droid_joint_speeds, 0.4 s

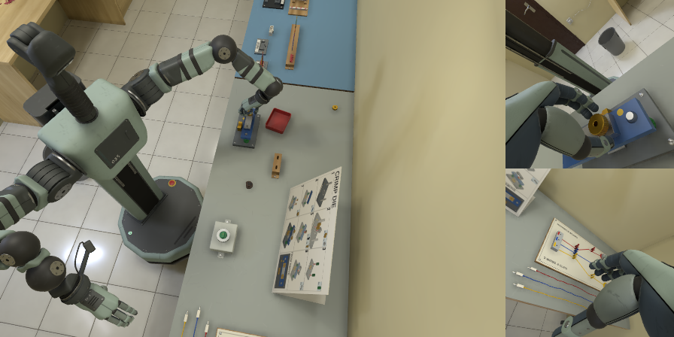R joints 164 57 43 105 71 -14 -47, 479 -342 386, 0 0 -100, 100 0 0, 81, tips 13 -10 103, 18 89 104, 3 90 105, -11 90 102. L joints 124 48 0 76 64 -64 132, 310 493 103, -1 1 -100, 77 63 0, 35, tips 13 -16 105, 20 -63 105, 5 -63 105, -8 -34 56. Torso joints 755. Base. Camera 800 -204 1241, -26 37 -89, 83 55 -1

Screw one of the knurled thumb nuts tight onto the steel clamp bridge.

[-0.01, -0.01, 0.00, -0.01, -0.01, 0.00, 0.00, 0.00, 0.000, 0.000, 0.000, 0.000, 0.000, 0.000, 0.000, 0.000, 0.000, 0.000, 0.000, 0.000, 0.05, 0.25, 0.17, -0.10, 0.10, -0.03, 0.39, 0.57, 0.000, 0.000, 0.000, 0.000, 0.000, 0.000, 0.000, 0.000, 0.000, 0.000, 0.000, 0.000, 0.000, 0.000, 0.000, 0.000]
